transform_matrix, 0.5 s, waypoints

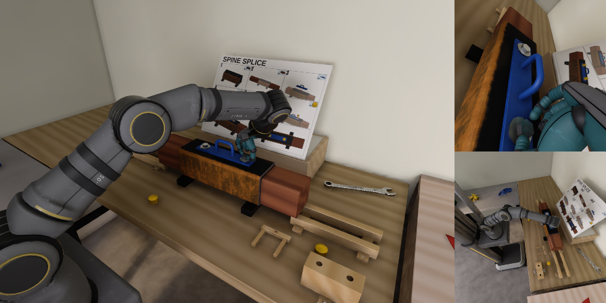R 599 -76 954, 0 -1 -100, 47 88 -1, 14, tips 14 21 90, 14 58 91, 6 37 61. Base. Camera 17 -418 1348, 72 50 -48, 57 -82 -2
matrix: -0.882 0.472 0.000 0.599 0.472 0.882 -0.006 -0.076 -0.003 -0.005 -1.000 0.954; gripper: 0.014; thumb: 0.014 0.021 0.090; index: 0.014 0.058 0.091; middle: 0.006 0.037 0.061
base: 0.000 0.000 0.000

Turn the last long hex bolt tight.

matrix: -0.940 0.341 -0.002 0.597 0.341 0.940 -0.001 -0.077 0.002 -0.002 -1.000 0.952; gripper: 0.012; thumb: 0.014 0.023 0.090; index: 0.014 0.056 0.091; middle: 0.006 0.037 0.062
